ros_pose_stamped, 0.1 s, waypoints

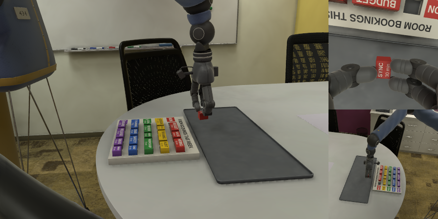R 791 -178 72, 4 6 -100, -17 98 6, 17, tips 0 -20 158, 15 19 159, -15 19 160. Base. Camera 691 -1073 359, -4 96 -29, 100 3 -3
pose: {position: {x: 0.7909, y: -0.1784, z: 0.0719}, orientation: {x: -0.087, y: 0.996, z: 0.030, w: 0.021}}
gripper: {position: 0.0169}
thumb: {thumb_x: 0.0000, thumb_y: -0.0204, thumb_z: 0.1581}
index: {index_x: 0.0152, index_y: 0.0191, index_z: 0.1594}
middle: {middle_x: -0.0152, middle_y: 0.0188, middle_z: 0.1599}
base: {forward: 0.0000, left: 0.0000, turn_left: 0.000}

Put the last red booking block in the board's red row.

pose: {position: {x: 0.7690, y: -0.1747, z: 0.0717}, orientation: {x: -0.258, y: 0.965, z: 0.043, w: 0.014}}
gripper: {position: 0.0019}
thumb: {thumb_x: 0.0000, thumb_y: -0.0183, thumb_z: 0.1569}
index: {index_x: 0.0152, index_y: 0.0178, index_z: 0.1590}
middle: {middle_x: -0.0152, middle_y: 0.0177, middle_z: 0.1601}
